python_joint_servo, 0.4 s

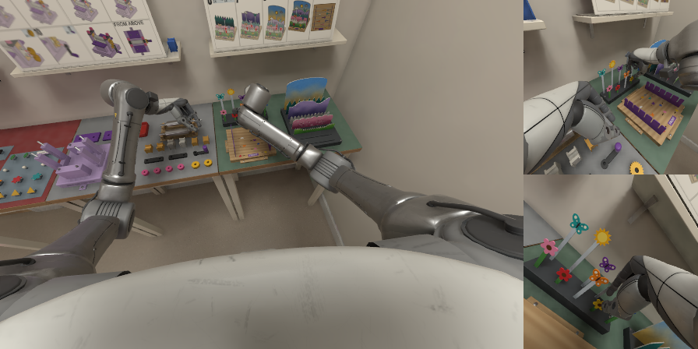R joints 44 10 -41 76 -7 -67 44, 792 -43 85, 30 -14 -94, 95 14 29, 3, tips 16 36 134, 17 64 135, 7 47 80, -11 44 71. L joints 30 27 -6 106 58 -90 26, 641 189 138, -25 -47 -85, -94 33 9, 3, tips 16 -36 135, 17 -64 135, 7 -47 81, -11 -44 72. Torso joints 758. Base. Camera 123 -6 620, 50 -6 -86, -11 -99 0
right.servo_j([0.772, 0.174, -0.708, 1.332, -0.121, -1.172, 0.771])
right.gripper.move(0.003)
right.move_thumb(0.016, 0.036, 0.134)
right.move_index(0.017, 0.064, 0.135)
right.move_middle(0.007, 0.047, 0.080)
right.move_ring(-0.011, 0.044, 0.071)
left.servo_j([0.518, 0.468, -0.108, 1.855, 1.015, -1.566, 0.455])
left.gripper.move(0.003)
left.move_thumb(0.016, -0.036, 0.135)
left.move_index(0.017, -0.064, 0.135)
left.move_middle(0.007, -0.047, 0.081)
left.move_ring(-0.011, -0.044, 0.072)
torso.move(0.758)
base.move(0.000, 0.000, 0.000)

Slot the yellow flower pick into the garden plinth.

right.servo_j([0.768, 0.185, -0.736, 1.318, -0.120, -1.149, 0.801])
left.servo_j([0.518, 0.467, -0.108, 1.854, 1.014, -1.566, 0.455])
left.gripper.move(0.004)
left.move_index(0.017, -0.065, 0.136)
